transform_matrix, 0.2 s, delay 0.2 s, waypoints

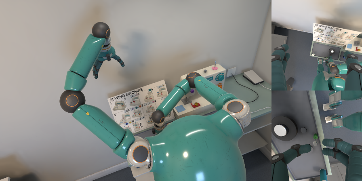R 260 59 83, -1 0 -100, -98 18 1, 23, tips 0 -20 129, 12 20 130, -12 19 131. L 424 230 601, 27 6 -96, 14 -99 -3, 126, tips 0 75 145, 12 -74 147, -12 -74 147. Base. Camera -405 251 1136, 75 -12 -65, -29 -94 -17
right matrix: -0.180 -0.984 -0.008 0.260 -0.984 0.180 0.001 0.059 0.001 0.008 -1.000 0.083; gripper: 0.023; thumb: 0.000 -0.020 0.129; index: 0.012 0.020 0.130; middle: -0.012 0.019 0.131
left matrix: 0.952 0.142 0.272 0.424 0.130 -0.990 0.064 0.230 0.278 -0.025 -0.960 0.601; gripper: 0.126; thumb: 0.000 0.075 0.145; index: 0.012 -0.074 0.147; middle: -0.012 -0.074 0.147
base: 0.000 0.000 0.000

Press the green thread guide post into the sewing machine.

right matrix: -0.177 -0.984 -0.006 0.259 -0.984 0.177 0.005 0.059 -0.004 0.006 -1.000 0.059; thumb: 0.000 -0.021 0.129
left matrix: 0.951 0.142 0.273 0.423 0.130 -0.990 0.063 0.231 0.279 -0.025 -0.960 0.601
